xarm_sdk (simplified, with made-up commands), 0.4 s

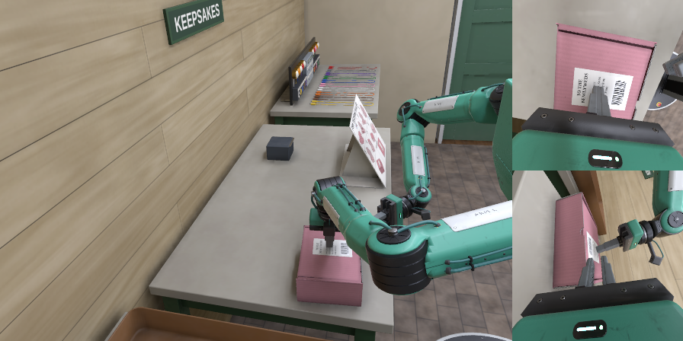R 466 -89 115, 75 65 -12, 12 4 99, 14. L 582 -20 103, 1 -20 -98, -100 1 -1, 0. Base. Camera 555 949 861, 21 -86 -46, -98 -19 -8
right.set_servo_cartesian([466.1, -88.7, 115.2, 96.6, -2.6, 130.6])
right.set_gripper_position(110)
left.set_servo_cartesian([582.0, -19.5, 103.0, -179.5, -11.6, -90.5])
left.set_gripper_position(0)
base.move(0.0, 0.0, 0.0)

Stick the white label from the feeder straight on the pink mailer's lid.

right.set_servo_cartesian([411.8, -145.0, 135.3, 96.7, -2.6, 130.6])
left.set_servo_cartesian([575.9, -20.0, 95.5, -179.7, -11.6, -90.5])
left.set_gripper_position(3)
